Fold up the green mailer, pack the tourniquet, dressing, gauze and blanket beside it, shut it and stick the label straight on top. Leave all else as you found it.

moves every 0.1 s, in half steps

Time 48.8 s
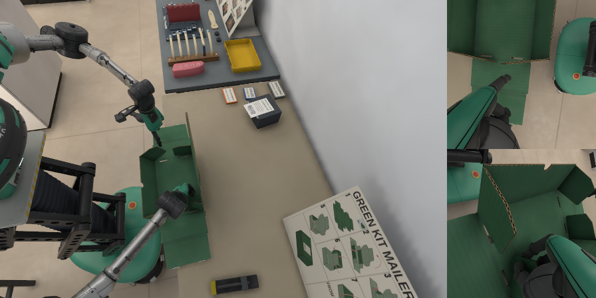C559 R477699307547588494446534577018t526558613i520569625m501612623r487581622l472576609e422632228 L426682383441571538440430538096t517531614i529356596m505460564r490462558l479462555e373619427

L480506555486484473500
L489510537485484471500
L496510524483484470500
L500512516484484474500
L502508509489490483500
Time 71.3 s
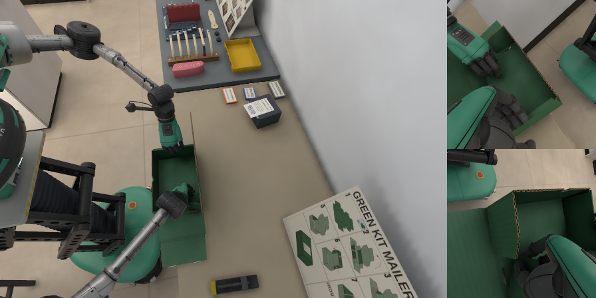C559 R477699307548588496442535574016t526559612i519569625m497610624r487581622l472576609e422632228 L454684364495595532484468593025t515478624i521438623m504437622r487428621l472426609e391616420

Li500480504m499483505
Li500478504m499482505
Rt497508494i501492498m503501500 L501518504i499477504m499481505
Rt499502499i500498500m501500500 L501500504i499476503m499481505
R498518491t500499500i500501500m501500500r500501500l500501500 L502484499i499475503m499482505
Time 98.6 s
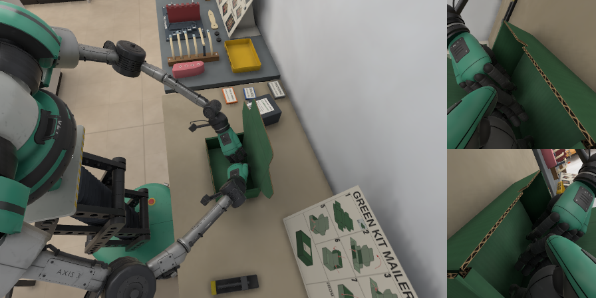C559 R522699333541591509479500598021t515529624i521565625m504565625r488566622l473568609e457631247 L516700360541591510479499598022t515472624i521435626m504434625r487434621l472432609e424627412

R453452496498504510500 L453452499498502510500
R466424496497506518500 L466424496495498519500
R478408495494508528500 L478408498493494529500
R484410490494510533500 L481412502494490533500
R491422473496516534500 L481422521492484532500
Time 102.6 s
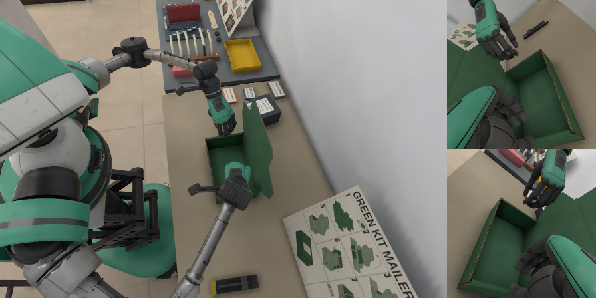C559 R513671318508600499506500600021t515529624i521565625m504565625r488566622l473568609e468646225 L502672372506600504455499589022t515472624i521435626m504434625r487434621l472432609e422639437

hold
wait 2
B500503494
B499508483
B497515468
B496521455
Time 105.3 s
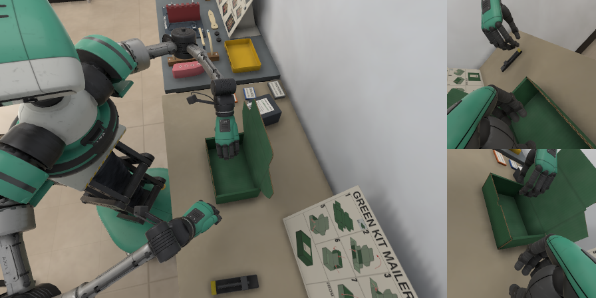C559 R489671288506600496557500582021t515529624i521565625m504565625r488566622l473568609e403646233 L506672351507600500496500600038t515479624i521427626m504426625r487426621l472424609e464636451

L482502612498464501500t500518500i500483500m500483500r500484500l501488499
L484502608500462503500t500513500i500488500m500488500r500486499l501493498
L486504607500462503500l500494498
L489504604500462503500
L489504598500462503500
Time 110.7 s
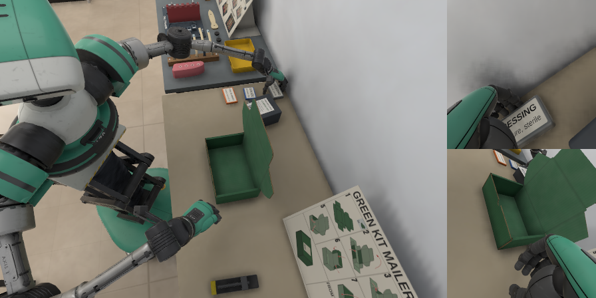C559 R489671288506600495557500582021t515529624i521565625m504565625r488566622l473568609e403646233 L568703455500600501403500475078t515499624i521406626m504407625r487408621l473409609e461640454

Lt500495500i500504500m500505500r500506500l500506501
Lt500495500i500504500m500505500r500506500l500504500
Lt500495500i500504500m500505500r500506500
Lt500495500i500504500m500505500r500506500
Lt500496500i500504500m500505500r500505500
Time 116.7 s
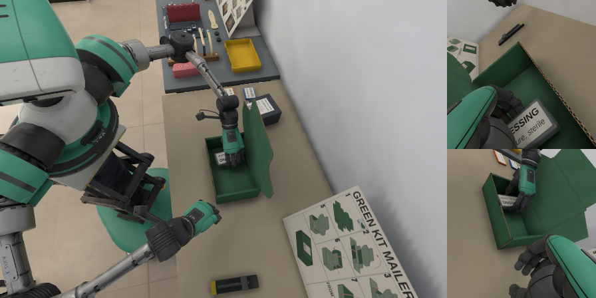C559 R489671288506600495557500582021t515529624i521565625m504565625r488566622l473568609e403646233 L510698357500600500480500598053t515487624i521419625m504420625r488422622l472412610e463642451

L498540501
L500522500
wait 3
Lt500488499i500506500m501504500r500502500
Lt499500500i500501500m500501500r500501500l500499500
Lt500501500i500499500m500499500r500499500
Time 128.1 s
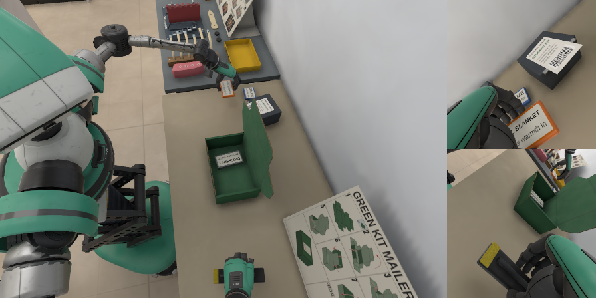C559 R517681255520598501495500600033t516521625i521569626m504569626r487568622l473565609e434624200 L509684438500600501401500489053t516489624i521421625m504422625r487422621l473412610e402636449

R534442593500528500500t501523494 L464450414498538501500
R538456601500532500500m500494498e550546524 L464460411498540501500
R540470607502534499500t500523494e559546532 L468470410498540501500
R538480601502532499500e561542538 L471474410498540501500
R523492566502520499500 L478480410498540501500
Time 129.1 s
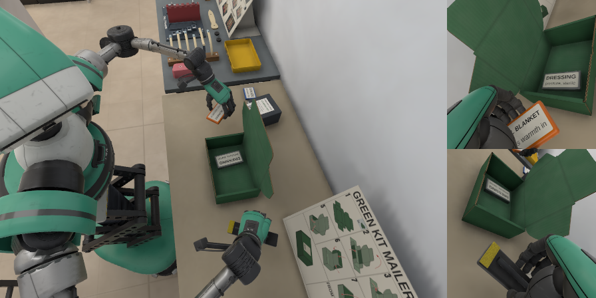C559 R526673281520598495523500597033t516521625i521569625m504569625r487569621l473565609e449637208 L501673392500600501417499556053t516489624i521421625m504422625r487422621l473412610e408636448

R501500502 L520500407500540500500
L520500404500540500500
L519500402500538500500t499477497m501507499
L521500401499538498500
L519502400499538498500e575510450
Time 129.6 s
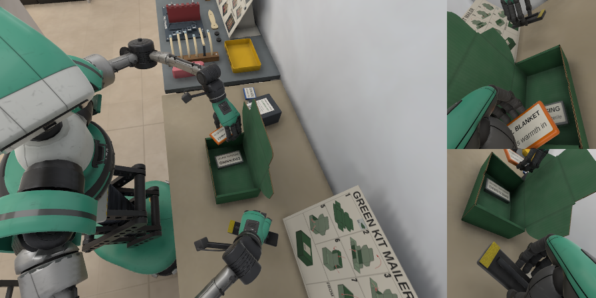C559 R527673281520598495523500597033t516521625i521569625m504569625r487569621l473565609e449637208 L507674367500600501441499581053t515489624i521421625m504421625r487422621l473412610e427642439

L522502400500540500500
L524502399500540500500
L526502395499538498500
L526504395499538498500
L526504402500536500500
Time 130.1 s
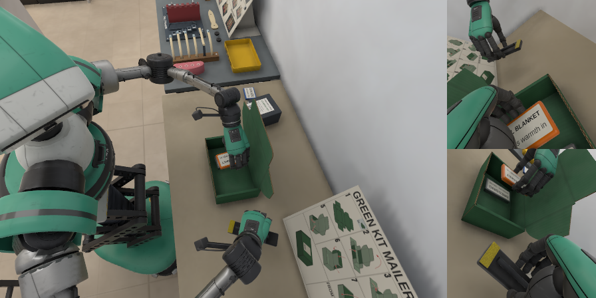C559 R527673281520598495523500597033t516521625i521569625m504569625r487569621l473565609e449637208 L512675344500600500469499595053t515489624i521421625m504421625r487422621l473412610e446643420

L517502438500524500500
L506500475
hold
hold
hold
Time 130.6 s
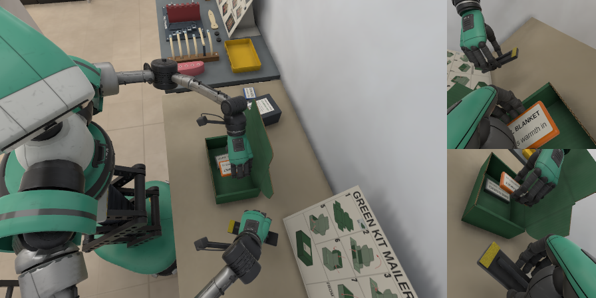C559 R527673282520598496523500597033t516521625i521569625m504569625r487569621l473565609e449637208 L514675336500600501480499598053t515489624i521421625m504421625r487422621l473412610e451643413

hold
R500500497
hold
hold
hold
Rt499523494r501497499 L500536500t501477496r501503500
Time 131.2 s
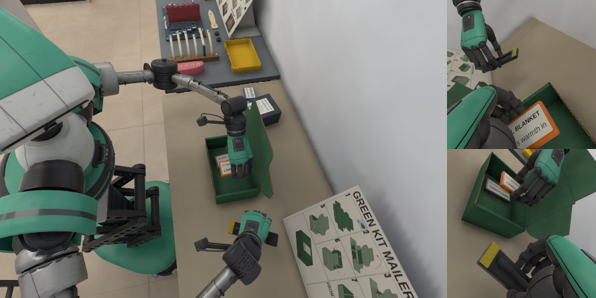C559 R527673281520598496523500597033t516521625i521569625m504569625r487569621l473565609e449637208 L515675336500600500480499598053t515489624i521421625m504421625r487422621l473412610e451643413

L500572500e490524500
L500590500
L501580502
L498574501
L497564500
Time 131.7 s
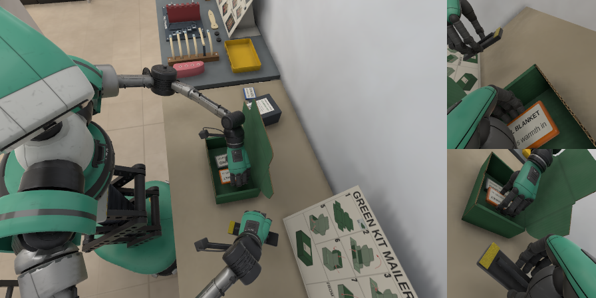C559 R527673281520598496523500597033t515521624i521569625m504569625r488569621l473565609e449637208 L515695336499600501480499598053t515489624i521421625m504421625r488421622l473412610e449651412

L500552500
L500542500
L500522500
hold
hold
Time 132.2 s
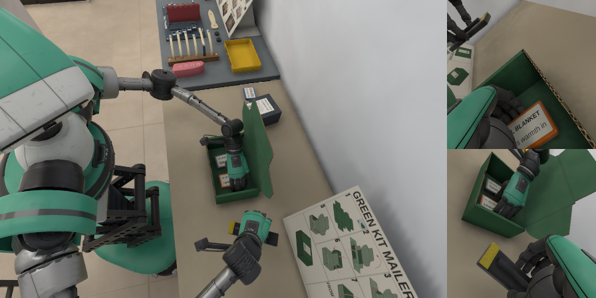C559 R527673281520598496523500597033t515521624i521569625m504569625r488569621l473565609e449637208 L515704336500600501480499598053t515489624i521421625m504421625r488421622l473412610e447654411

L499500498t501482498i499509499m500506499r500502500
Lt500494500i500503500m500502500r500501500
Lt500501500i500499500m500499500r500499500
Lt500501500i500499500m500498500r500498500
Lt500501500i500498500m500498500r500497500l500498499
Lt500501500i500498500m500497500r500497500l500497499
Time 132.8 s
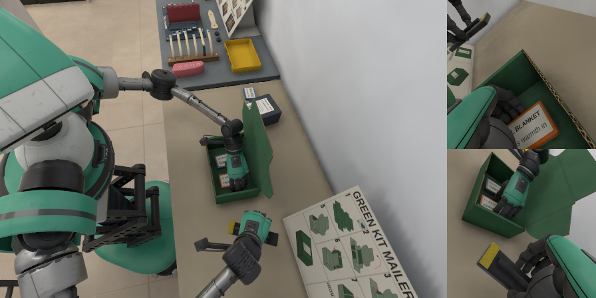C559 R527673281520598496523500597033t515521624i521569625m504569625r488569621l473565609e449637208 L514704336500600500480500598057t515492624i521419625m504420625r488419622l473412610e447655411

Lt500505500i500493500m500493500r500493500l500493498
Lt500509500i500489500m500486500r500489500l499488495
Lt500507500i500490500m500485500r500490500
Lt500503500i500495500m500488499l500496498
L500494500m500493499
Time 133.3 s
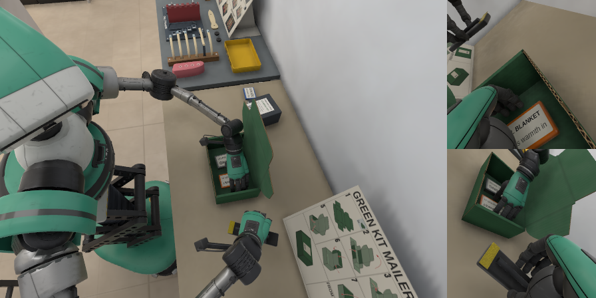C559 R527673281520598496523500597033t515521624i521569625m504569625r488569621l473565609e449637208 L514704336500600501480499598080t515500624i521408626m504402625r488407622l472401605e447655411

Rt501522495 L500468500m500501500l500503501
L500434500m500505501l500504502
L498406501l500504502e513458513
L498392504500498500500m500503500l500504502
L494402528500492500500l500501500
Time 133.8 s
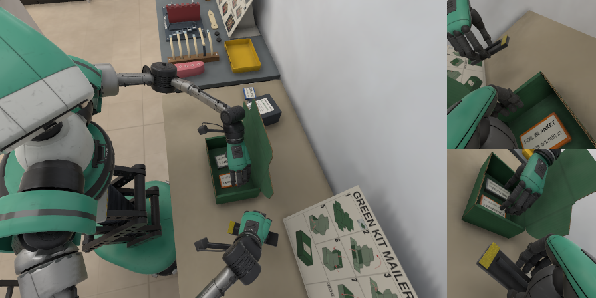C559 R527673281520598496523500597033t515521625i521568625m504569625r488569621l473565609e449637208 L514684336500600500479500598077t515499624i521407626m504407625r488407622l472407608e450647413

L487426557500484500500
L479454586500474500500
L476474604500468500500l500501501
L474488614498464501500e427488582
L474492614500462503500l500501501
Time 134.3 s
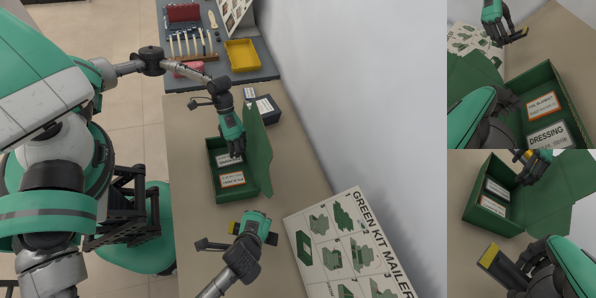C559 R527673281520598496522500597033t515521625i521568625m504569625r488569621l473565609e449637208 L510675357501600500457500590077t515499624i521407626m504407625r488407622l472407608e437643430

L472494612501462502500l500499500
L472494612501462502500
L474496614500462500500
L474496614500462500500
L475496610501462502500
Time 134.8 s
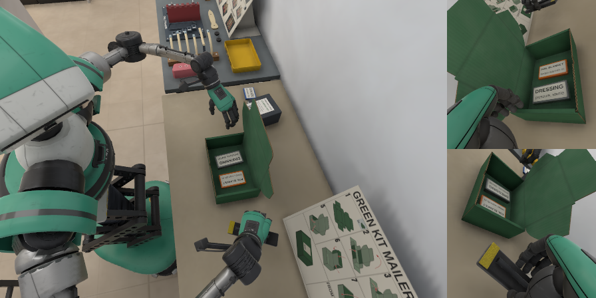C559 R527673281520598496523500597033t515521625i521568625m504569625r488569621l473565609e449637208 L502674389500600500427500568077t515499624i521407626m504407625r488407622l472406607e416639445

L479498607501460502500e423468529
L488502602500460500500e437470520
L499506598500460500500e452478513
L518514596500460503500e477492506
L538516598500460500500
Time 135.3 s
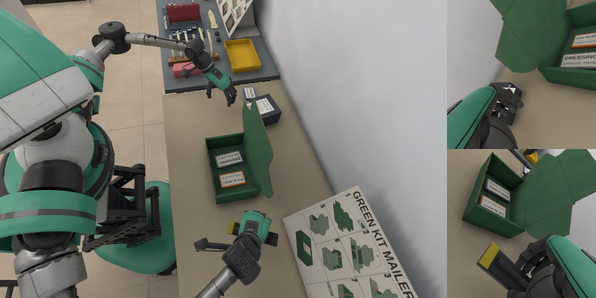C559 R527673281520598496523500597033t515521625i521568625m504569625r488569621l473565609e449637208 L501675412500600500409500542077t515499624i521407626m504407625r488407622l472406607e401633450

L554520595500462500500
L564524589500464500500
L574528582502466499500
L580530577502466499500
L583530572502468499500
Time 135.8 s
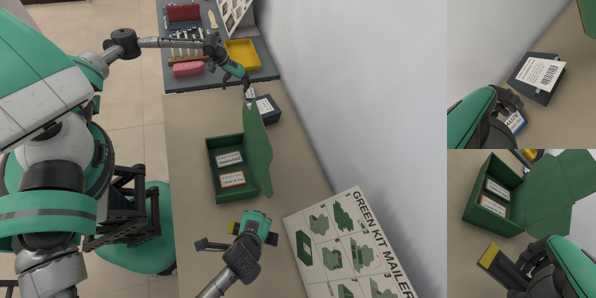C559 R527673281520598496523500597033t515521625i521568625m504569625r488569621l473565609e449637208 L520682437499600499400499508077t515499624i521407626m504407625r488407622l472406607e411637447

L586530569502468499500
L588532565503470500500
L586530559502472499500
L557520536503482497500
L523508512
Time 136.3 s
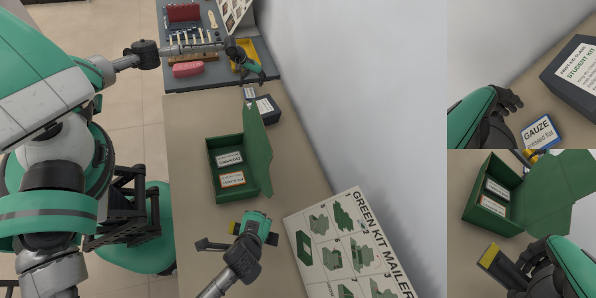C559 R527673281520598495523500597033t515521625i521568625m504569625r488569621l473565609e449637208 L538689451499600500401499486077t515499624i521407626m504407625r488407622l472406607e431641437

hold
R497498500
Rt502523494
hold
L502500499
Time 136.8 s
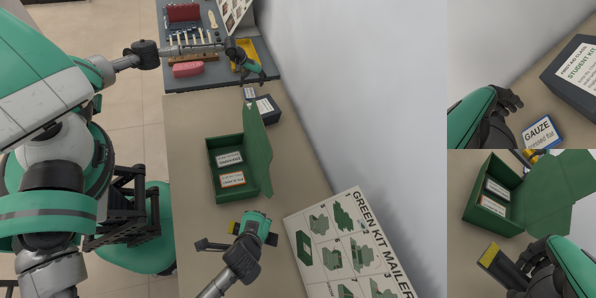C559 R527673281520598496523500597033t516521625i521569625m504569625r488568621l473565609e449637208 L538689450500600501401500486077t515499624i521407626m504407625r488407622l472406607e431641437

L502500499
hold
hold
L500526500e502502499
L500552500
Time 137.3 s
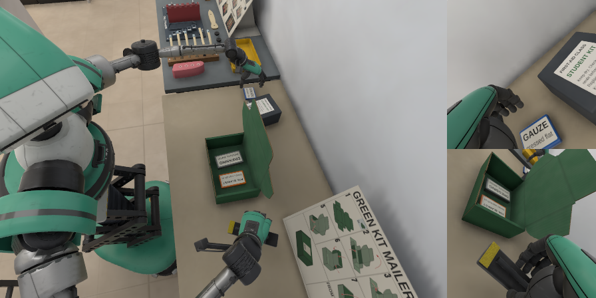C559 R527673281520598496523500597033t516521625i521569625m504569625r488568621l473565609e449637208 L538692450500600501401500487077t515499624i521407626m504407625r488407622l472406607e431641436

L498562501
L498552501
L499542498
L499534498
L499520498
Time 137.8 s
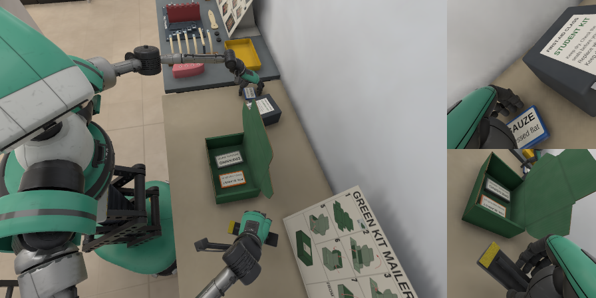C559 R527673281520598496523500597033t516521625i521569625m504569625r488568621l473565609e449637208 L538704450500600501401500487077t515499624i521407626m504407625r488407622l472406607e432646434

hold
Rt500523494
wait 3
Lt500495500i500504500m500505500r500505500l500502501
hold
Lt500495500i500504500m500505500r500505500l500503501
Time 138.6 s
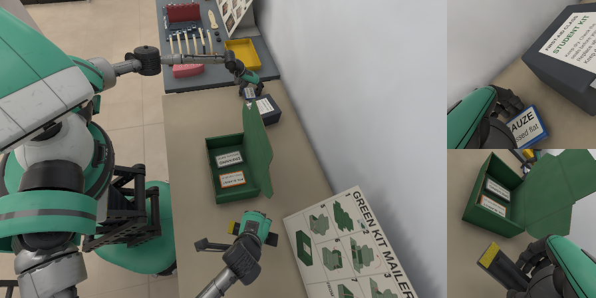C559 R527673281520598496523500597033t516521625i521569625m504569625r488568621l473565609e449637208 L538704450500600501401500487070t515496624i521411626m504411625r488411622l472407608e432646434

Lt500495500i500504500m500505500r500505500l500504501
Lt500495500i500504500m500505500r500505500l500505501
Lt500495500i500504500m500505500r500505500l500506501
Lt500495500i500504500m500505500r500505500l500506500
Lt500495500i500505500m500505500r500505500
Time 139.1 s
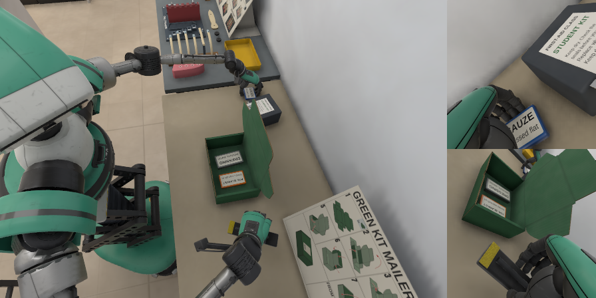C559 R527673281520598496523500597033t516521625i521569625m504569625r488568621l473565609e449637208 L538704450500600501401500487060t515491624i521416626m504418625r488418622l473416610e432646434

Lt500495500i500505500m500505500r500505500l500504500
Lt500495500i500505500m500505500r500505500l500505500
Lt500499500i500505500m500505500r500505500l500505500
Li500505500m500499500r499500500l500504500
Li500505500r500499500l500505500
Lt500495500i500502500m500501500r500501500l500503500
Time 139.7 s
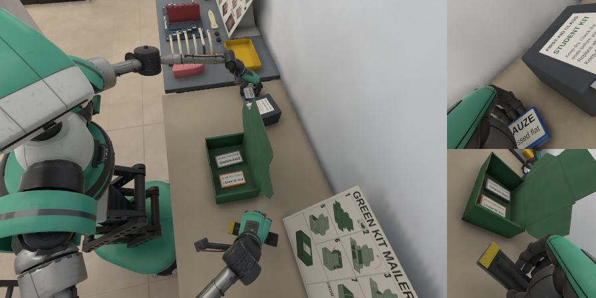C559 R527673281520598496523500597033t516521625i521569625m504569625r488568621l473565609e449637208 L538704450500600501401500487053t515490624i521422626m504422625r487423622l473424609e432646434

Lt500487499i500506499m500505499
Lt501479497i500510498m500507499r500503499
L500486500t501477497i500512498r500504499
L501456502t501476497i500513498m500507499l500501500
L491426492500504500500
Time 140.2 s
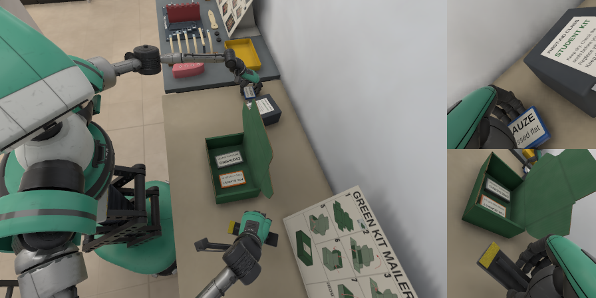C559 R527673281520598496523500597033t516521625i521569625m504569625r488568621l473565609e449637208 L538701450500600501401500487050t516488624i521423625m504423625r487424622l473426609e431645435

L470412475500510500500
L449418456500518500500t501477496i499513498l500501500
L432432442500526500500e433474544
L424450431498530501500e429474539
L420460423498534501500
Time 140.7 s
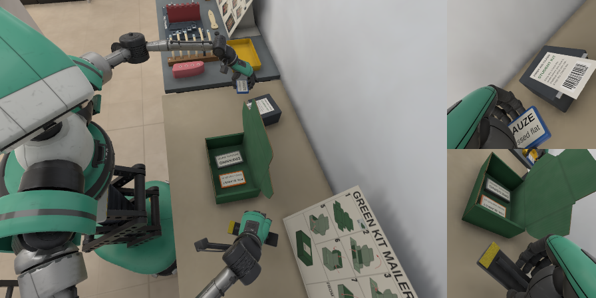C559 R527673281520598496523500597033t516521625i521569625m504569625r488568621l473565609e449637208 L527684441500600502400500500050t516488624i521423625m504423625r487424622l473427609e417639444

Rt499522494 L421464418498536501500
L421470415498538501500
L426474411497538503500
L432480409497540503500
L443482407500542503500
